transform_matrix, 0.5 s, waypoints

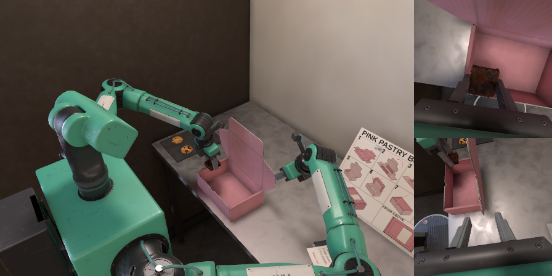R 647 -19 239, 0 64 -77, 100 0 0, 45. L 542 280 134, 16 2 -99, -1 -100 -2, 48. Base. Camera -17 -638 1083, 41 68 -61, 83 -55 -7
right matrix: 0.005 1.000 0.002 0.647 0.768 -0.005 0.641 -0.019 0.641 -0.001 -0.768 0.239; gripper: 0.045
left matrix: 0.987 -0.008 0.162 0.542 -0.011 -1.000 0.016 0.280 0.162 -0.017 -0.987 0.134; gripper: 0.048
base: 0.000 0.000 0.000

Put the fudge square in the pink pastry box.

right matrix: 0.004 1.000 0.002 0.646 0.768 -0.005 0.641 -0.019 0.641 -0.001 -0.768 0.239
left matrix: 0.985 -0.030 0.169 0.532 -0.032 -0.999 0.010 0.161 0.169 -0.015 -0.986 0.127; gripper: 0.046
base: 0.000 0.000 -0.001
